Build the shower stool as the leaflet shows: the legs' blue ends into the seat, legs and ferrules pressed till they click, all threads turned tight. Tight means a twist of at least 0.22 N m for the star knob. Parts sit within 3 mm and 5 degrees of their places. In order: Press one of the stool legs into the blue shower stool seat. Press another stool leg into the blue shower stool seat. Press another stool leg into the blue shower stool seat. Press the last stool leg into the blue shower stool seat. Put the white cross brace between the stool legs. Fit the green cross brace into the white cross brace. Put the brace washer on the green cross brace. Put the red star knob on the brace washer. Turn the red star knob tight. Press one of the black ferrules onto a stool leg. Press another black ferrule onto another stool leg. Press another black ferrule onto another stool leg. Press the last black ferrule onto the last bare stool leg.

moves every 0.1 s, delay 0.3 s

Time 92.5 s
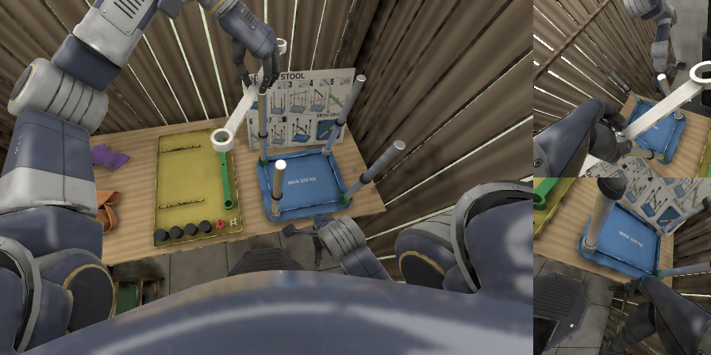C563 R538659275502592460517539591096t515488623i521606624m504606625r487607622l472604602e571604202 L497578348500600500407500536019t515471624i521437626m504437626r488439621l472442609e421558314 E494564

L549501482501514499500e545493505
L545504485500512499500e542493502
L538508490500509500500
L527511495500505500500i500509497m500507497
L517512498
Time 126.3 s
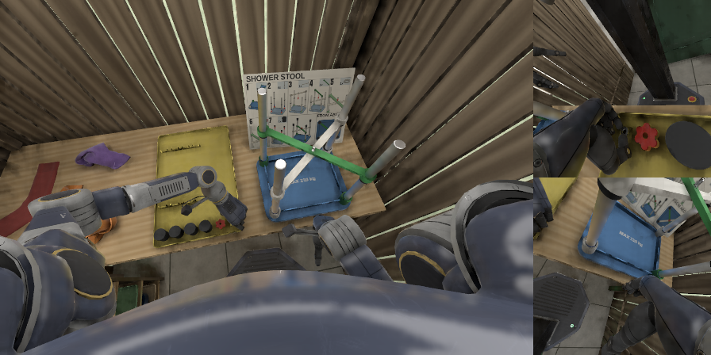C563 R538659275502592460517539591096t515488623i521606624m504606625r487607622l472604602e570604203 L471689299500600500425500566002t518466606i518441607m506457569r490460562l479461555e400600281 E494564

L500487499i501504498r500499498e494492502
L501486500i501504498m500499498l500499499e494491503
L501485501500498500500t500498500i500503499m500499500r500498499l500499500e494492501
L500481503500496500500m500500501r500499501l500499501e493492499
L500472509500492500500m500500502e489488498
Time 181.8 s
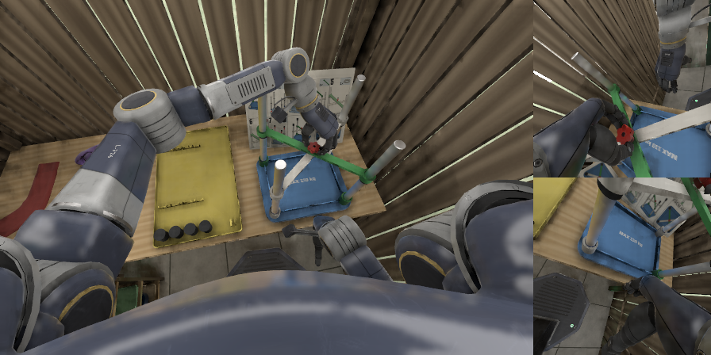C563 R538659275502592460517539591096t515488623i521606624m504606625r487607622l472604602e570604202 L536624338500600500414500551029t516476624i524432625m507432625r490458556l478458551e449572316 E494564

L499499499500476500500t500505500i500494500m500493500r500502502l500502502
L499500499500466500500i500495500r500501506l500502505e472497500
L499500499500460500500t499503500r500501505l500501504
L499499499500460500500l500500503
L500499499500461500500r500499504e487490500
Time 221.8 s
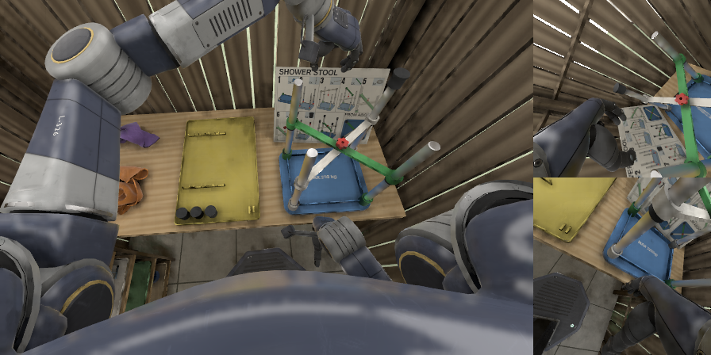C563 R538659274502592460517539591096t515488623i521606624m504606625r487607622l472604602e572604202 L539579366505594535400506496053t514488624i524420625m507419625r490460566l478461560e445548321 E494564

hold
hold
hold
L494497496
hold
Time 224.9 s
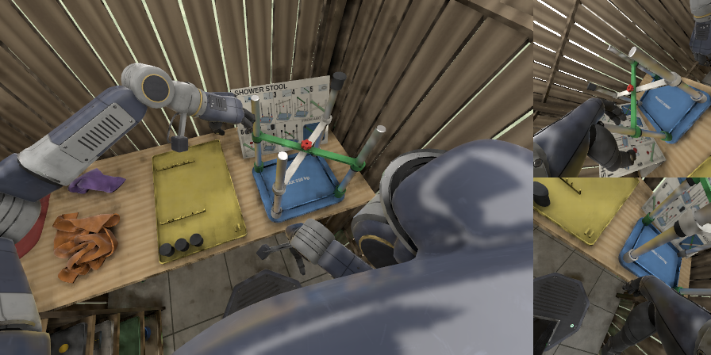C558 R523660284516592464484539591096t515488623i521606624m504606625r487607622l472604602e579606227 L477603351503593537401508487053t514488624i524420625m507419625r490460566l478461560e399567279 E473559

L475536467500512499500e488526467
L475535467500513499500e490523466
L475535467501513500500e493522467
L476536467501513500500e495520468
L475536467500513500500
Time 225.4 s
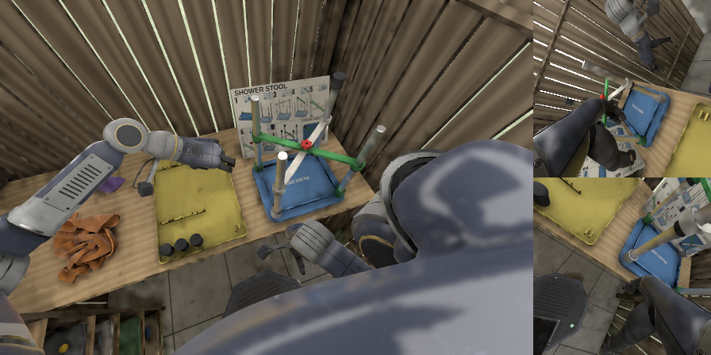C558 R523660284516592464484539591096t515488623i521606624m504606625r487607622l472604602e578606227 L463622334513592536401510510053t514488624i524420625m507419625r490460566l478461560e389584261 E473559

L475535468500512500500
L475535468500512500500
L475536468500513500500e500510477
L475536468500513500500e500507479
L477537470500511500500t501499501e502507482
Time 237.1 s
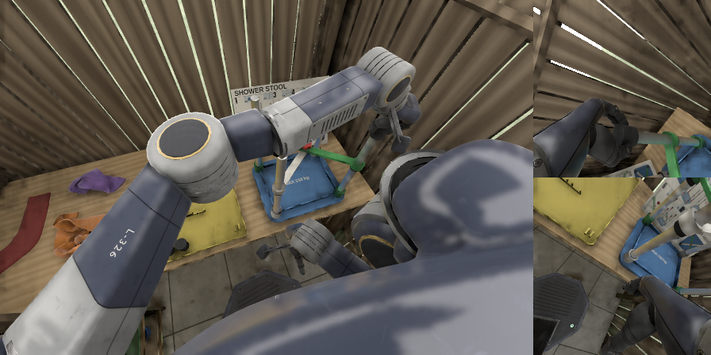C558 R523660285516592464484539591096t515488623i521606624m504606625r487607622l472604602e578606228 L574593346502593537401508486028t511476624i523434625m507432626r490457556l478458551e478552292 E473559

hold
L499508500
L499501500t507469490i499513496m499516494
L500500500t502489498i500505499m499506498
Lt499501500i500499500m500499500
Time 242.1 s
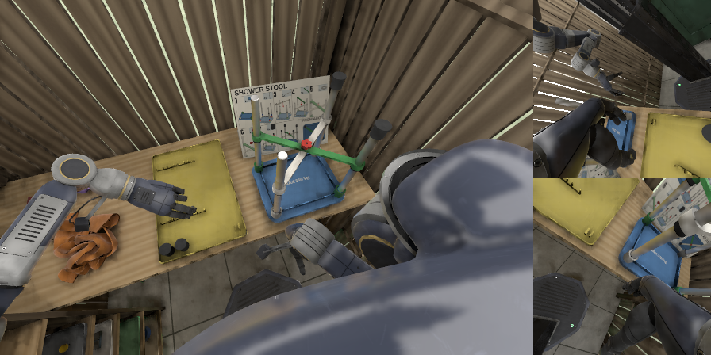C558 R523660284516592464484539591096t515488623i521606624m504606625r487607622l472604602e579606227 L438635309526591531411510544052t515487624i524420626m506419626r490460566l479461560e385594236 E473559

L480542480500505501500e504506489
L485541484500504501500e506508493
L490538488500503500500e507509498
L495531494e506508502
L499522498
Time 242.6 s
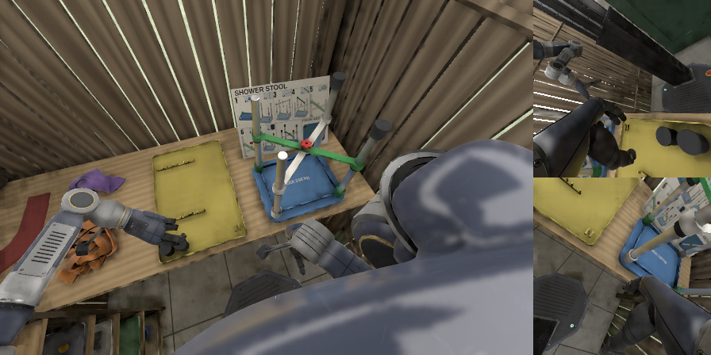C558 R523660285516592464484539591096t515488623i521606624m504606625r487607622l472604602e578606227 L427658298529591529415511552052t515487624i524420626m506419626r490460566l479461560e388601227 E473559

L500511499
L500503499
hold
hold
hold
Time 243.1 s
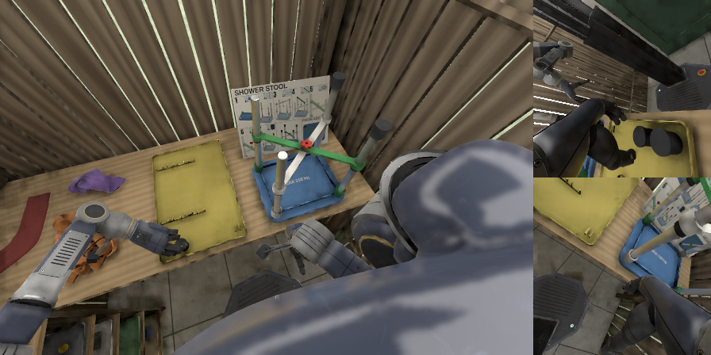C558 R523660284516592464484539591096t515488623i521606624m504606625r487607622l472604602e578606227 L424671295530591528416511554052t515487624i524420626m506419626r490460566l479461560e391604227 E473559

L501499500
L502499501
L502499501
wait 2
L501510499
L501520499
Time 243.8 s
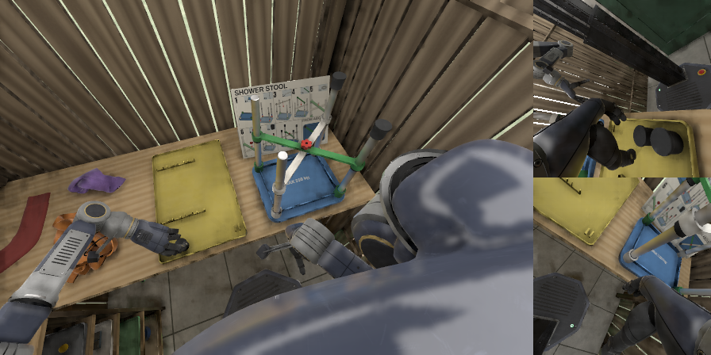C558 R523660284516592464484539591096t515488623i521606624m504606625r487607622l472604602e578606227 L425671296530591528416511554052t515487624i524420626m506419626r490460566l479461560e391604227 E473559

L501523499
L501521499500500501500
L501517499
L501511499
L501505499
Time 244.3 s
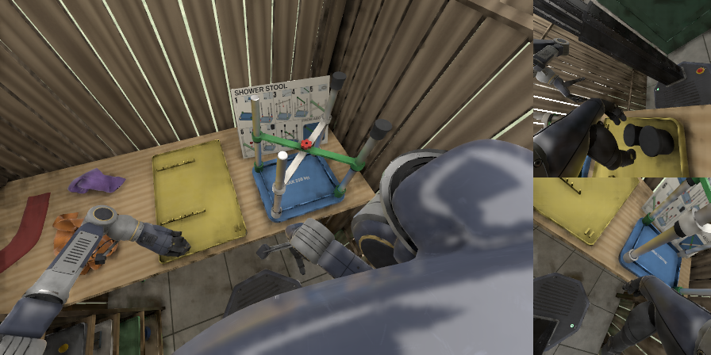C558 R523660284516592464484539591096t515488623i521606624m504606625r487607622l472604602e578606227 L425679296530591528416511554052t515487624i524420626m506419626r490460566l479461560e393606229 E473559

hold
L500500499
Lt500496500i500505500m500505500
Lt500495500
Lt500495500i500505500m500506500
Lt500496500i500506500m500506500
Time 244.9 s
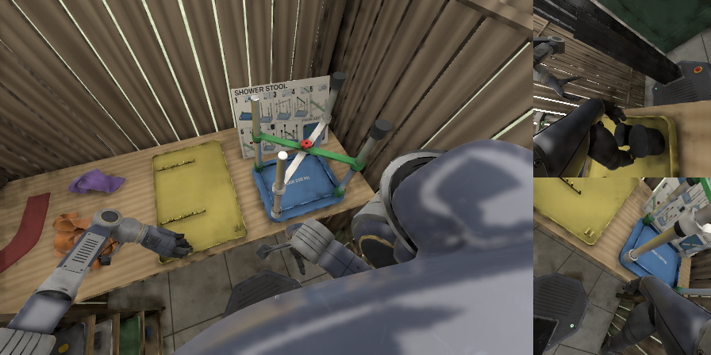C558 R523660284516592464484539591096t515488623i521606624m504606625r487607622l472604602e578606227 L425683296529591528416511554052t515487624i524420626m506419626r490460566l479461560e395608230 E473559

Lt500496500i500506500m500506500
Lt500496500i500506500m500506500
Lt500496500i500507500m500506500
Lt500495500i500507500m500506500
Lt500498499i500502499m500502499
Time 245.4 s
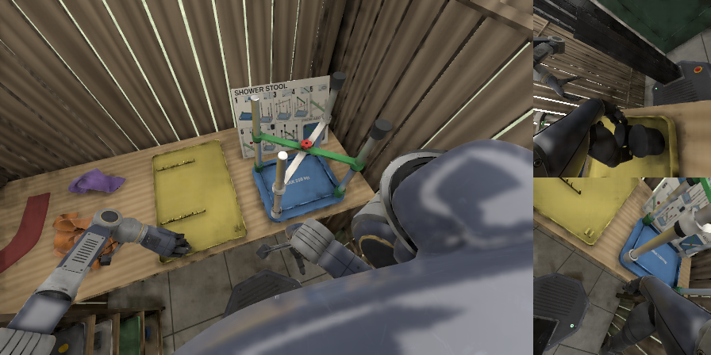C558 R523660284516592464484539591096t515488623i521606624m504606625r487607622l472604602e578606227 L425683296529591528416511554036t515480625i524429626m506429626r490460566l479461560e395608230 E473559

Lt501492498i499503498m500503498r500500499l500500499
Lt501486497i499505498m500505497r500500497l500500497
Lt501484497i499507499m500506498
Li499507498r500500497l501500497
Li499508498m500507498r500500497l501499497
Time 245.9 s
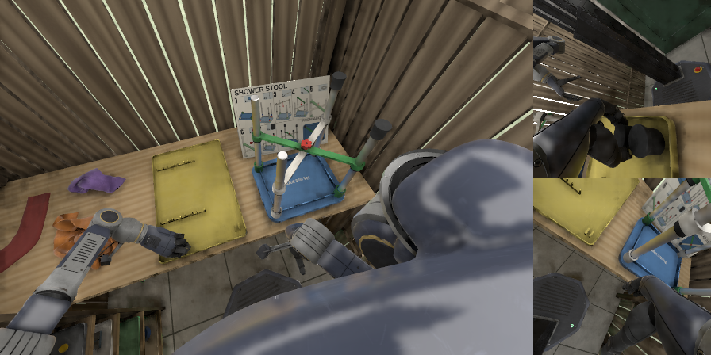C558 R523660284516592464484539591096t515488623i521606624m504606625r487607622l472604602e578606227 L425683296529591528416510554031t515479624i524433625m506432625r490460566l479461559e395608230 E473559

hold
Lr500500497l500500498
Lr500500497l500500498
L501497500e497496501
L501485500r499499498l500499498
L502472500
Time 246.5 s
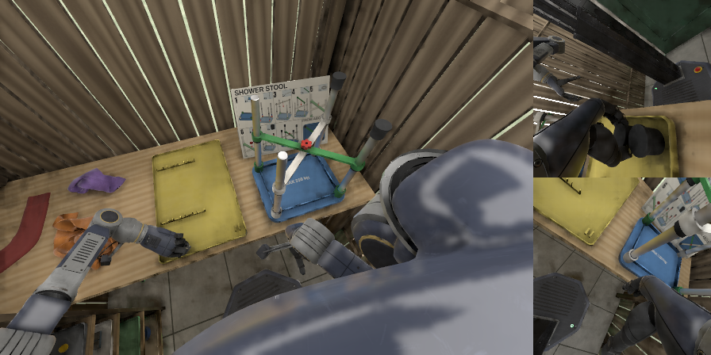C558 R523660284516592464484539591096t515488623i521606624m504606625r487607622l472604602e578606227 L425683296529591528416511554030t515478624i524433625m506432625r491460560l479460554e395608230 E473559

L504464503500499500500
L508460507500497500500m500506498r500499499l500499499e491490495
L514457513500495500500e491490500
L520456517500494500500e493491505
L523455519500493500500r500499499e494492509
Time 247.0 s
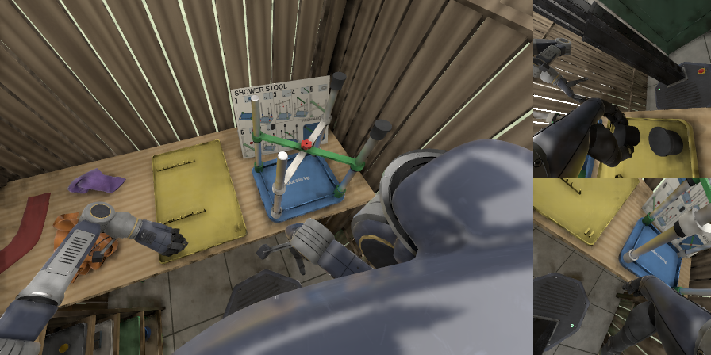C558 R523660284516592464484539591096t515488623i521606624m504606625r487607622l472604602e579606227 L426671297529591528416510553030t515478624i524433625m506432625r490459558l479459552e392605228 E473559

L522455520500493500500e494491512
L522456520500493500500e494490515
L522456520500492500500e494488517
L523456519500492500500
L523455519500493500500
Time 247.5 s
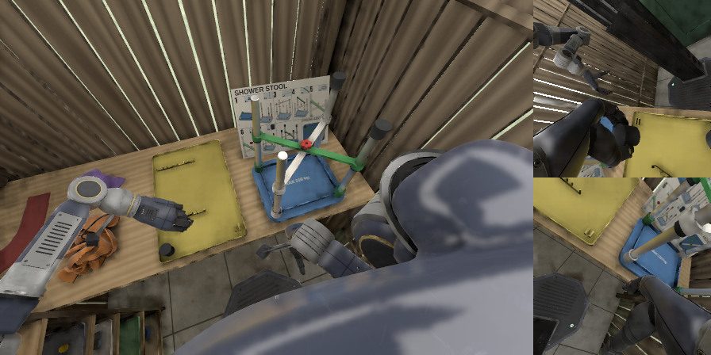C558 R523660284516592464484539591096t515488623i521606624m504606625r487607622l472604602e578606227 L436647307525592531410510542030t515478624i524433625m506432625r490458556l478459551e388600231 E473559

L522456520500493500500
L522456520500493500500e496479526
L522456520500492500500e497475528
L522455519500492501500e499475528
L522456519500493501500e502475529
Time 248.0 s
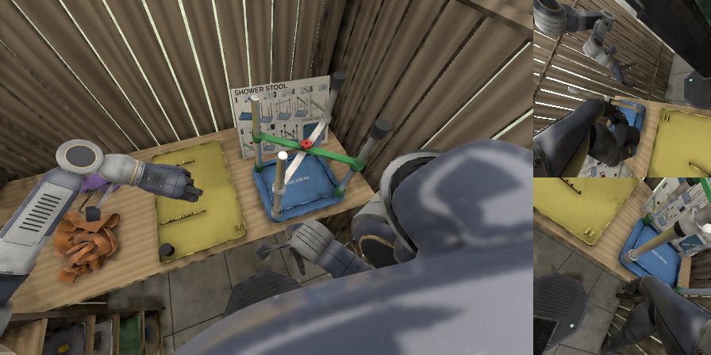C558 R523660284516592464484539591096t515488623i521606624m504606625r487607622l472604602e578606227 L448623318519592533405510529030t515478624i524433625m506432625r490458556l478459551e385592242 E473559

L522456519500493500500e504471530
L522456520500492500500
L522456520500492500500
L523458522500492500500
L524461525500492500500e516469529
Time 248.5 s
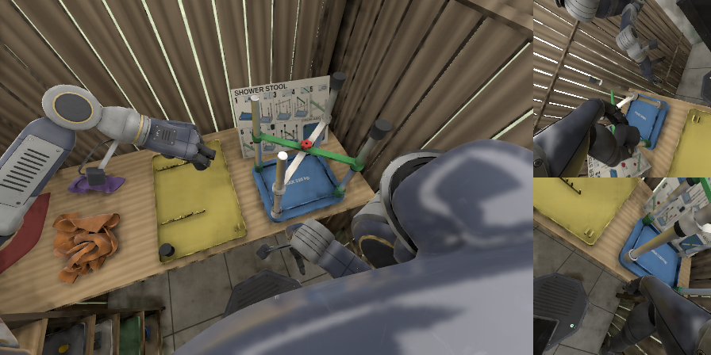C558 R523660284516592464484539591096t515488623i521606624m504606625r487607622l472604602e578606227 L459598330513593535401509515030t515478624i524433625m506432625r490458556l478459551e385578258 E473559

L526467530500492500500t502485497r500499499e521469530
L528474535500492501500e527471531
L529485540500492501500e531478530
L529493542501492500500e535487528
L527500544501492500500e538492526
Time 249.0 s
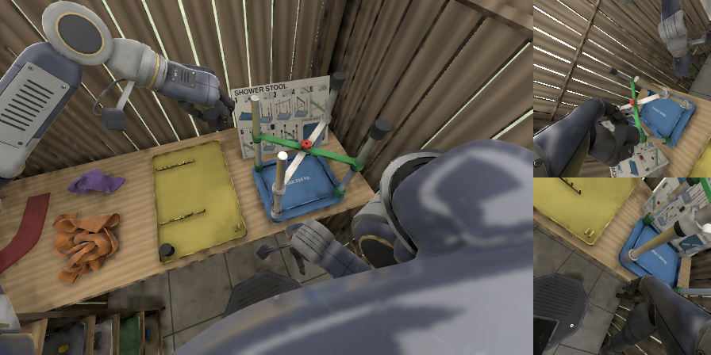C558 R523660284516592464484539591096t515488623i521606624m504606625r487607622l472604602e578606227 L472578344507593535400508500030t515478624i524433625m506432625r490457556l478459551e394561275 E473559

L526504543500493501500e541491524
Re500498500 L523508539501494501500
L519513532501495500500
L512518521501497500500
L506516512
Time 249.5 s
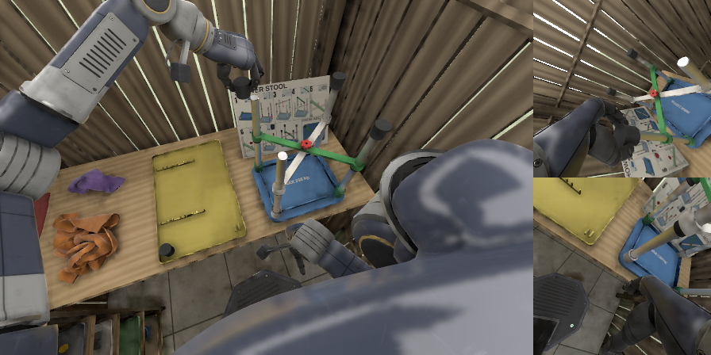C558 R523660284516592464484539591096t515488623i521606624m504606625r487607622l472604602e578606227 L488576368502594535401507486030t515478624i524433625m506432625r490457556l478459551e414553290 E473559

L501511504
hold
hold
hold
hold
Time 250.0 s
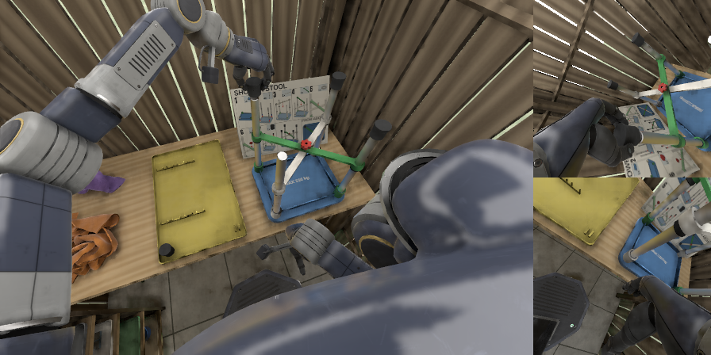C558 R523660284516592464484539591096t515488623i521606624m504606625r487607622l472604602e578605227 L493583377500594535402507482030t515478624i524433625m506432625r490457556l478459551e425554294 E473559

hold
L499500498
hold
hold
L499499498
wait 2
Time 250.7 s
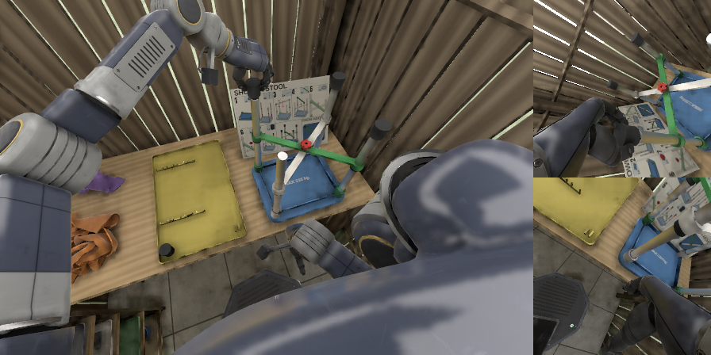C558 R523660284516592464484539591096t515488623i521606624m504606625r487607622l472604602e578606227 L492583377500593536402507482030t515478624i524433625m506432625r490457556l478459551e425555294 E473559

L501504498500500501500
L501509499500499502500
L501510499
L500507498500500501500
L499504498
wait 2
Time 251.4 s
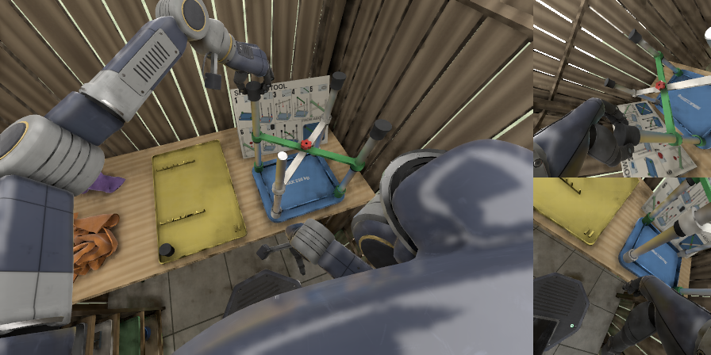C558 R523660284516592464484539591096t515488623i521606624m504606625r487607622l472604602e578606227 L492586377498594535402505481030t515478624i524433625m506432625r490457556l478459551e425556295 E473559

hold
L499506498t502475493i498512497m499510497r500500501e498499500
L499512498t504463486i497519494m499517494e497505498
L499512499t504462485i497520493m499518493e499507499
L500510499t504461484i497522492m500519492r499500500
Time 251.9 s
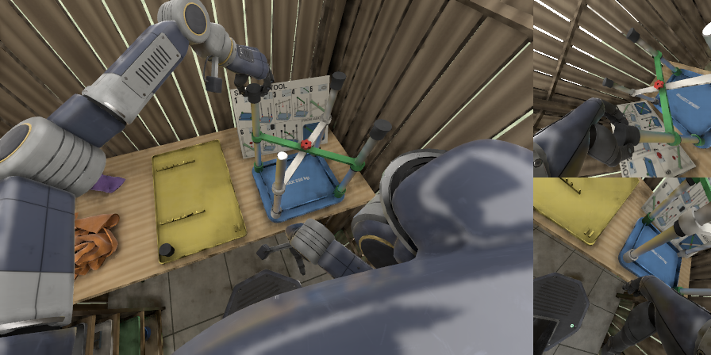C558 R523660284516592464484539591096t515488623i521606624m504606625r487607622l472604602e578605227 L492588377498594535402505482030t515478624i524433625m506432625r490457556l478459551e425556294 E473559

L500510498r499500499
L500511498m500519492
L499515498
L499517499
L499517500
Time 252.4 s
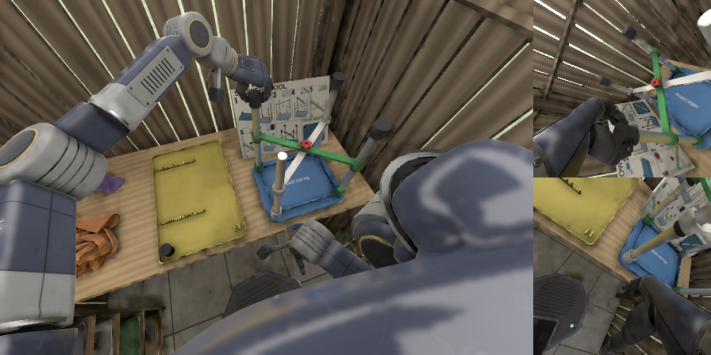C558 R523660284516592464484539591096t515488623i521606624m504606625r487607622l472604602e578606227 L492593377498593536402505481028t514476624i524433625m506433625r490457556l478459551e424559295 E473559

hold
hold
L499508500
L499501500t505470490i498516495m501515494
L499500500t501489498i499505499m500505499
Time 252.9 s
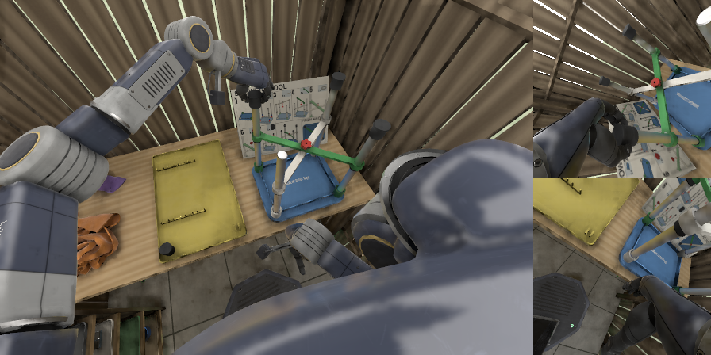C558 R523660285516592464484539591096t515488623i521606624m504606625r487607622l472604602e578606228 L493594378499593537402506481028t512476624i523434625m505433625r490457556l478459551e424560295 E473559

Lt499501500i500499500m500499500
Lt499502500i500498500m499498500
Lt499502500i500497500m500497500
Lt500503500i500496500m500496500
Lt501510500i500487500m501488500r500500503l500500503
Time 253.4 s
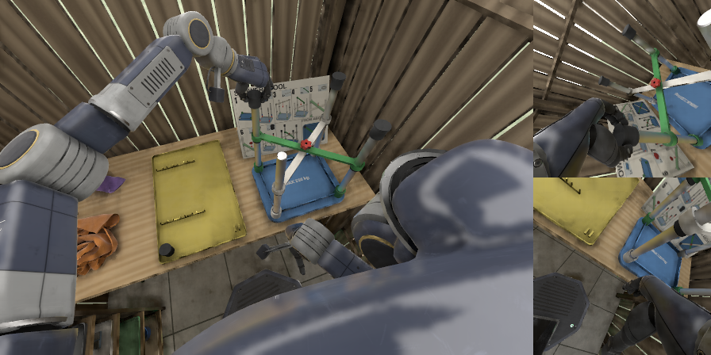C558 R523660284516592464484539591096t515488623i521606624m504606625r487607622l472604602e578606227 L492593377498594535402505482031t512478624i523432625m505431626r490457556l478459551e424559294 E473559

Lt502509500m501490500r500501504l500501503
L500498498t502506500i500492500r501503505l501502506
Lt502501500i500498500r500502505
L500496498r500500504l500500503
L500485498r500499503l500500502
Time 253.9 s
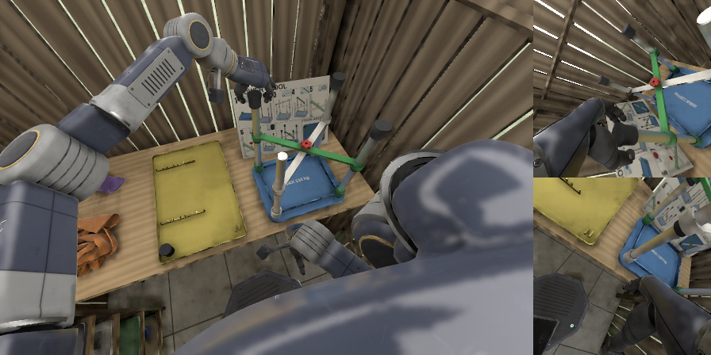C558 R523660284516592464484539591096t515488623i521606624m504606625r487607622l472604602e578606227 L492594377498594535402505482053t513487624i524420625m506420626r490458559l478459554e425560294 E473559

L499472497t500499500i500501500m501501500r500500502l500500502e500484501
L493468488t500499500r500500502e489483496
L485472477501501500500e475487491
L477479465r500500501
L471487457500501499500
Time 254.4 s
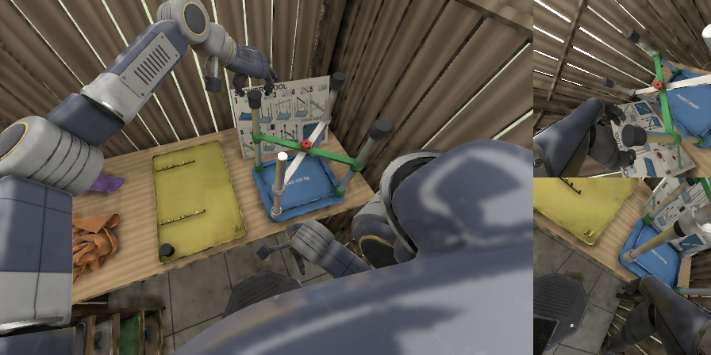C558 R523660284516592464484539591096t515488623i521606624m504606625r487607622l472604602e578606227 L492586376498594535402505482053t515487624i524419625m506419626r490459565l478461559e425556294 E473559

L469492454500501499500
L469495454500502499500e458506470
L469501454e461508467
L469508455500502500500e463511464
Re500501500 L469516459500502499500
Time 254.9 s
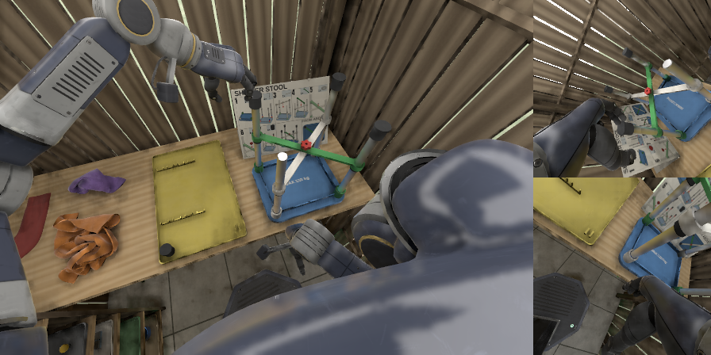C558 R523661284516592464484539591096t515488623i521606624m504606625r487607622l472604602e579605227 L479577356499593537402506484052t515487624i524420625m507420626r490459566l478460559e405555285 E473559

L469524463
L470531467500502500500
L472538471500502500500
L474540474
L474541476500501500500e492531460
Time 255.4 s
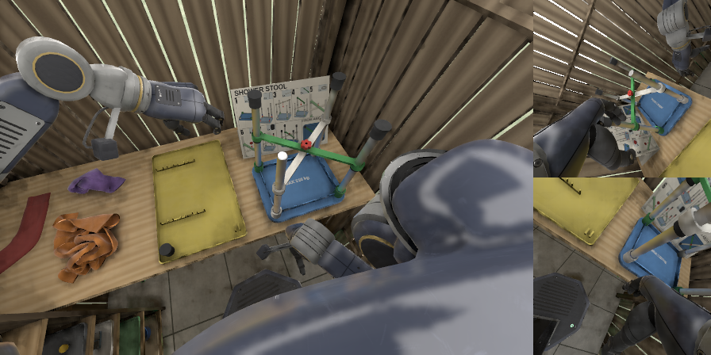C558 R523660284516592464484539591096t515488623i521606624m504606625r487607622l472604602e578606227 L461585334502592538401507486052t515487624i524420625m507420626r490459566l478460559e385562264 E473559

L474540476500502500500e495529458
L474541476500502500500e499529457
L475541476500502499500e503528457
L475541476e507526458
L474541476500501500500e510523460
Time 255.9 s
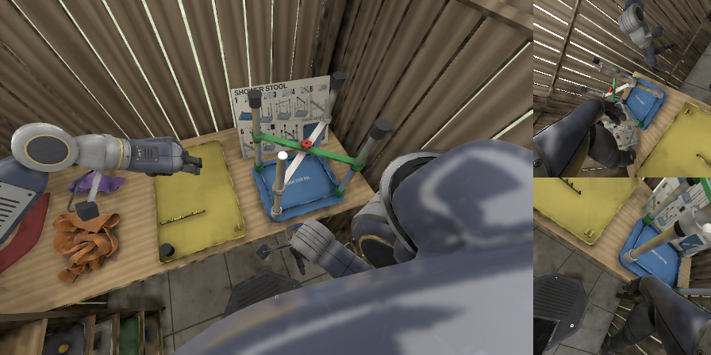C558 R523660284516592464484539591096t515488623i521606624m504606625r487607622l472604602e578606227 L446607321504592539401508490052t515487624i524420625m507420626r490459566l478460559e379580242 E473559

L474541476500501500500e511519461
L475540476500502500500
L475540476
L474541476500501500500
L474541476500501500500
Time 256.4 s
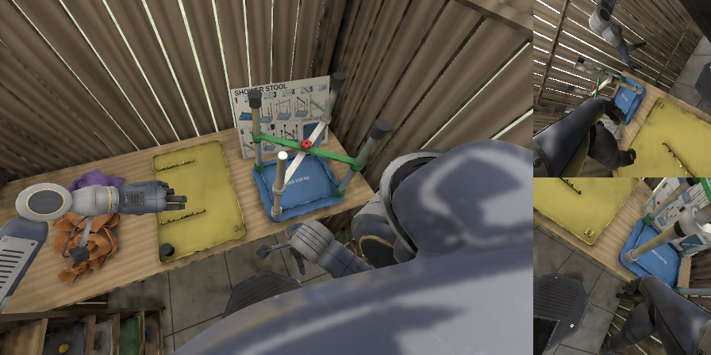C558 R523660285516592464484539591096t515488623i521606624m504606625r487607622l472604602e578606228 L432630308506592539401510492052t515487624i524420625m507420626r490459566l478460559e383594219 E473559

L475541476500502500500e513508479
L476541478e511506485
L481541482500501500500e510508491
L487539488
L493532493
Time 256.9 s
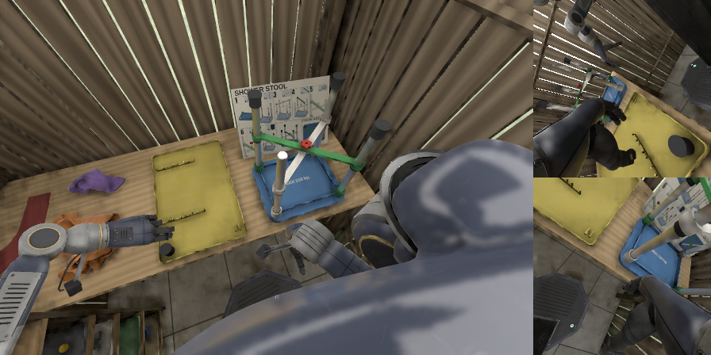C558 R523660285516592464484539591096t515488623i521606624m504606625r487607622l472604602e578606228 L418653296508591540401511495052t515487624i524420625m507420626r490459566l478460559e392602203 E473559

L498524497
L501513499
hold
hold
hold
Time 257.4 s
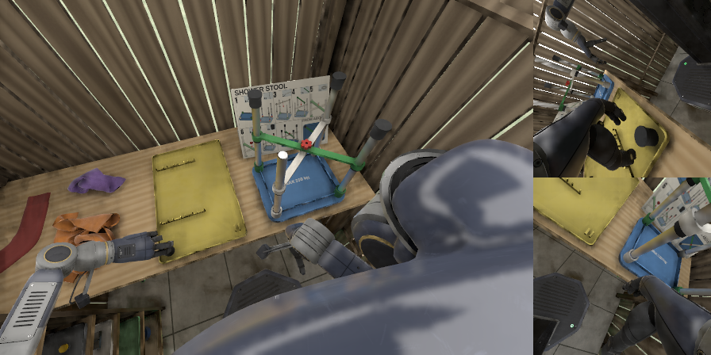C558 R523660285516592464484539591096t515488623i521606624m504606625r487607622l472604602e579606228 L413670291508591540401511496052t515487624i524420625m507420626r490459566l478460559e397606202 E473559

hold
hold
hold
L501499501
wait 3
L501510500
